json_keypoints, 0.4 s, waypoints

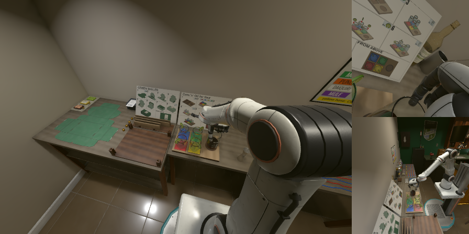R 581 29 161, -9 -15 -98, 86 -51 0, 55, tips 21 14 177, 22 115 178, 9 64 89, -14 61 79, -31 59 73. Base. Camera 22 176 817, 70 17 -69, 24 -97 0
{"arm": {"points": [591.5, 47.5, 279.5, 548.9, 48.4, 161.3, 613.1, 10.5, 161.4], "thumb": [21.3, 13.7, 176.8], "index": [22.1, 114.8, 178.1], "middle": [9.1, 64.3, 88.7], "ring": [-14.0, 61.1, 79.4], "little": [-31.1, 59.1, 72.6]}, "base": [0.0, 0.0, 0.000]}

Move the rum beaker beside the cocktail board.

{"arm": {"points": [591.9, 47.3, 262.5, 556.4, 44.1, 144.3, 606.8, 14.4, 144.4], "thumb": [23.5, 46.6, 172.0], "index": [24.6, 83.4, 172.3], "middle": [9.1, 64.3, 88.6], "ring": [-14.2, 61.5, 79.0], "little": [-30.2, 58.5, 73.2]}, "base": [0.0, -0.1, 0.000]}
